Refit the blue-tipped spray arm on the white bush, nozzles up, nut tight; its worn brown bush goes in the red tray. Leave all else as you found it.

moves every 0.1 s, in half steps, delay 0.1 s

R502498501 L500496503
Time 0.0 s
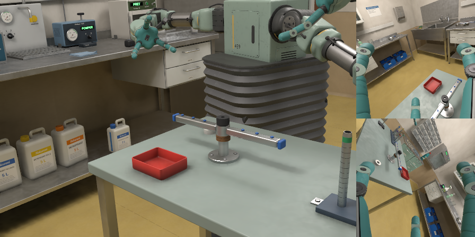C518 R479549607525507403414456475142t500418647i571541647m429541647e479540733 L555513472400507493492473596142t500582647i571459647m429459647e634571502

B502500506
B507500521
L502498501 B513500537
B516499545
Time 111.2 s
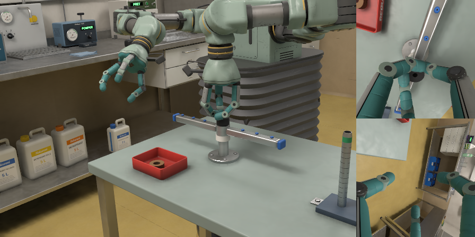C518 R457570527461558428432429480080t500452646i542524646m458524647e456532635 L526583489500600499496501600022t500519645i510516635m513485633e596522491

hold
Lt500474486i477492492m499522496
Lt500471484i474495490m503524494
Lt500470483i473496489m504525493
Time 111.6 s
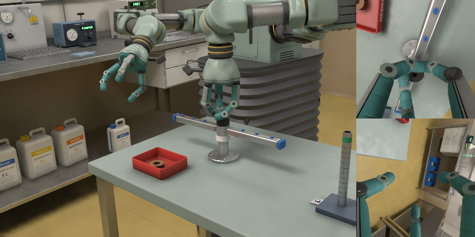C518 R458570527461558428432429480080t500452646i542524646m458524647e456532635 L525583490500600499496501600020t500517647i509515637m513484634e596522491

Lt500471484i475497489m504523493
Lt500484490i486491496m493517499
Lt500504496i506480505m474505508
Lt500516498i521472507m461498510
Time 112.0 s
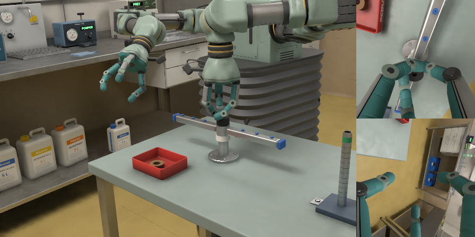C518 R458570527461558428432429480080t500452646i542524646m458524647e456532635 L525583490500600500497500600021t500517648i508515638m514485636e596521491

Lt500518499i525467509m455496511
Lt500513501i527469508m453494511
Li511486502m454495509
Lt500499500i500497501m467498504
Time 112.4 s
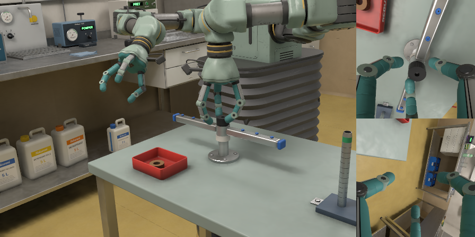C518 R458570527461558428432429480080t500452646i542524646m458524647e456532635 L525583489500600499497501600052t500534647i532482646m476480645e596521491

Li495503500m498502500
Lt500499500m511504500
Lm514505500
hold
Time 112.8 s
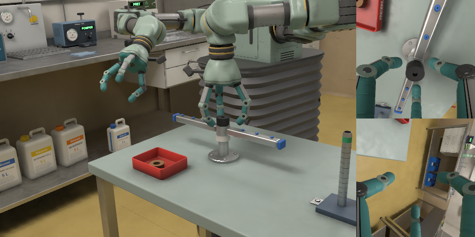C518 R458570527461558428432429480080t500452646i542524646m458524647e456532635 L526584489500600499496501600055t500533647i530483647m465481647e597522491

hold
hold
L504486501t500505500i504498500m497498500
L506474500
L505454497
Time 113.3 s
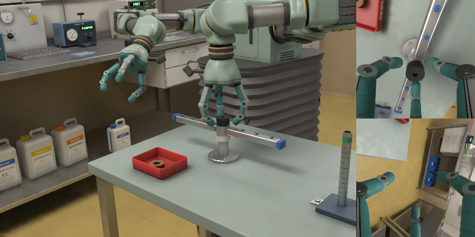C518 R458570527461558428432429480080t500452646i542524646m458524647e456532635 L526583489500600500496500600052t500534647i530483647m470483647e597522491

L507440498500498503500
L515434495499496513500m499499500
L528438490500492524500
L548450481500488540500
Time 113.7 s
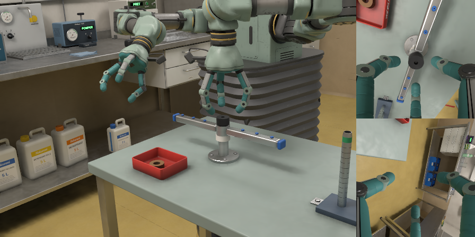C518 R458570527461558428432429480080t500452646i542524646m458524647e456532635 L527574488498600500495500600060t500538647i533481647m467482647e599518491

L561462476499484552500
L570470471500482561500
L572474470503482564500
L572476470504482565500
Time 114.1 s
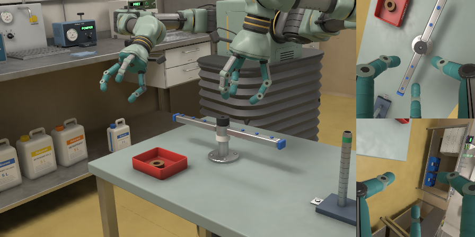C518 R458570527461558428432429480080t500452646i542524646m458524647e456532635 L536567483468595498486497599060t500538647i533481647m467481647e623525493

L570478471504482565500
L569478473506484563500
L565478474507486556500
L550482480506490545500
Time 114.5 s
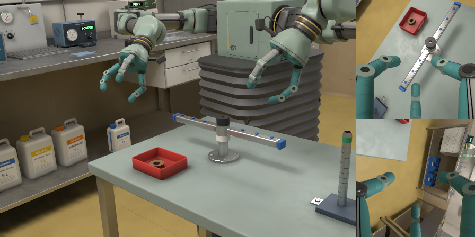C518 R458570527461558428432429480080t500452646i542524646m458524647e456533635 L548562477434575495478487597060t500538647i533481647m467481647e651538503

L533488486504494532500
L517494493503498518500
hold
hold
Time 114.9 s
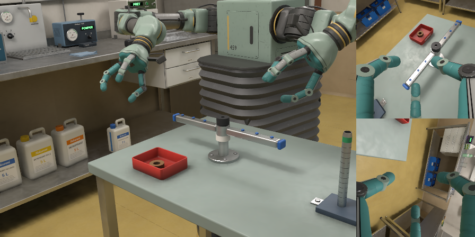C518 R458570527461558428432429480080t500452646i542524646m458524647e456533635 L555560474418558494478479595060t500538647i533481647m467481647e662544512

L500496503
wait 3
L499496504
hold
L499496504
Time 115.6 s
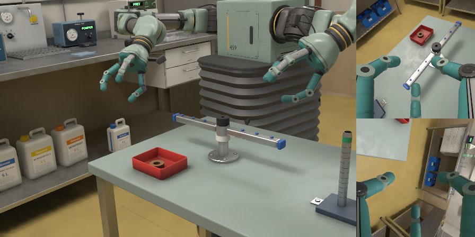C518 R458570527461558428432429480080t500452646i542524646m458524647e456533635 L555560474418557494478478595060t500538647i533481647m467481647e662545512

hold
hold
hold
hold
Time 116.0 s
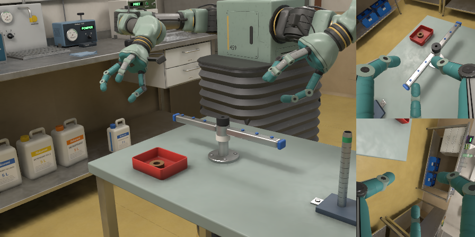C518 R458570527461558428432429480080t500452646i542524646m458524647e456533635 L555560474418557494478478595060t500538647i533481647m467481647e662544512

hold
hold
hold
hold
